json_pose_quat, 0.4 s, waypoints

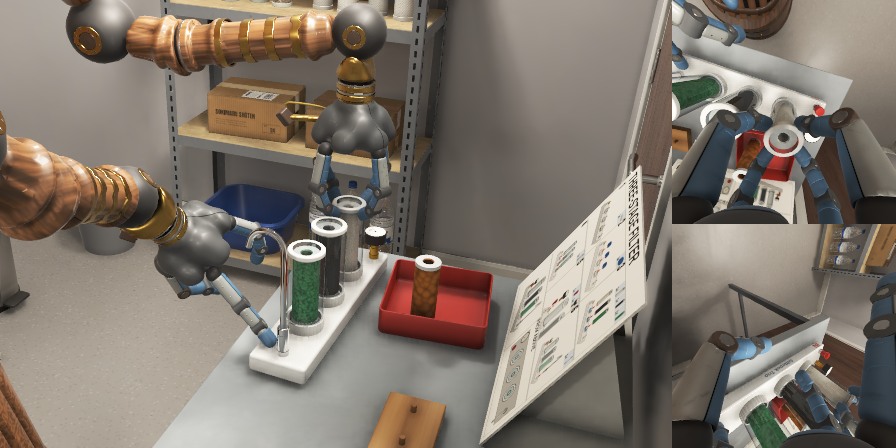R 420 182 924, 34 61 -72, 72 32 62, 56, tips 0 -38 179, 144 0 159, 0 38 179, -153 0 151. L 588 281 1017, 0 0 -100, -76 65 0, 48, tips 0 34 177, 34 -1 177, 0 -34 177, -33 0 177. Camera 708 -838 1564, -11 88 -46, 99 15 4
{"right": {"position": [0.420, 0.182, 0.924], "rotation": [0.004, 0.445, 0.813, 0.376], "gripper": 0.056, "thumb": [0.000, -0.038, 0.179], "index": [0.144, 0.000, 0.159], "middle": [0.000, 0.038, 0.179], "ring": [-0.153, 0.000, 0.151]}, "left": {"position": [0.588, 0.281, 1.017], "rotation": [0.001, 0.421, -0.907, 0.000], "gripper": 0.048, "thumb": [0.000, 0.034, 0.177], "index": [0.034, -0.001, 0.177], "middle": [0.000, -0.034, 0.177], "ring": [-0.033, 0.000, 0.177]}}

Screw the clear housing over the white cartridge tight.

{"right": {"position": [0.420, 0.182, 0.923], "rotation": [-0.008, 0.450, 0.807, 0.381], "gripper": 0.057, "index": [0.146, 0.000, 0.158], "ring": [-0.155, -0.003, 0.146]}, "left": {"rotation": [0.000, 0.030, -1.000, 0.001], "gripper": 0.033, "thumb": [0.000, 0.001, 0.157], "index": [-0.012, 0.002, 0.145], "middle": [0.000, 0.012, 0.145], "ring": [0.012, 0.000, 0.146]}}
